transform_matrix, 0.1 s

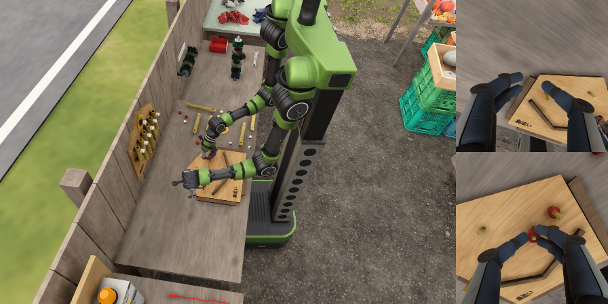R 389 -11 857, -3 -3 -100, -70 -72 5, 10, tips 0 -14 145, 12 13 146, -12 14 146. L 477 253 915, 0 0 -100, 27 -96 0, 30, tips 0 24 145, 12 -23 146, -12 -23 146. Base. Camera 346 1009 2225, -4 -61 -79, -100 1 4
right matrix: 0.716 -0.697 -0.034 0.389 -0.698 -0.716 -0.030 -0.011 -0.003 0.045 -0.999 0.857; gripper: 0.010; thumb: 0.000 -0.014 0.145; index: 0.012 0.013 0.146; middle: -0.012 0.014 0.146
left matrix: 0.963 0.268 -0.003 0.477 0.268 -0.963 -0.001 0.253 -0.003 0.000 -1.000 0.915; gripper: 0.030; thumb: 0.000 0.024 0.145; index: 0.012 -0.023 0.146; middle: -0.012 -0.023 0.146
base: 0.000 0.000 0.000

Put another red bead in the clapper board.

right matrix: 0.716 -0.697 -0.033 0.389 -0.698 -0.716 -0.030 -0.011 -0.003 0.044 -0.999 0.838; gripper: 0.000; thumb: 0.000 -0.002 0.140; index: 0.012 0.004 0.143; middle: -0.012 0.004 0.143
left thumb: 0.000 0.024 0.146; index: 0.012 -0.023 0.147; middle: -0.012 -0.023 0.147
